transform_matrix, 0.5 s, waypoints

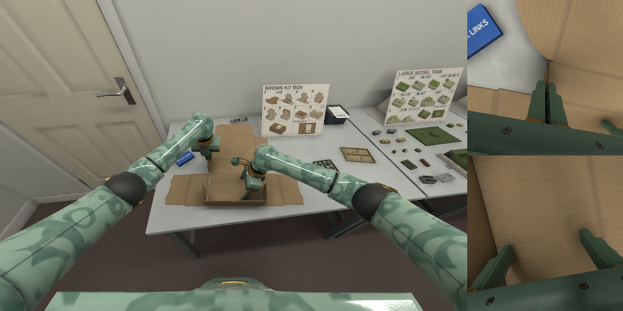R 467 -40 817, 0 32 -95, 100 0 0, 96. L 589 113 873, 15 1 -99, 0 -100 -1, 3. Base. Head 0 49. Camera 133 0 1401, 66 0 -75, 0 -100 0
right matrix: 0.000 1.000 -0.001 0.467 0.949 0.000 0.316 -0.040 0.316 -0.001 -0.949 0.817; gripper: 0.096
left matrix: 0.989 0.002 0.146 0.589 0.001 -1.000 0.009 0.113 0.146 -0.009 -0.989 0.873; gripper: 0.003
base: 0.000 0.000 0.000
head: 0.002 0.849

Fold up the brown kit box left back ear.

right matrix: 0.008 1.000 -0.008 0.466 0.950 -0.006 0.312 -0.041 0.312 -0.010 -0.950 0.805
left matrix: 0.971 -0.006 0.240 0.541 -0.008 -1.000 0.007 0.112 0.240 -0.009 -0.971 0.877; gripper: 0.005
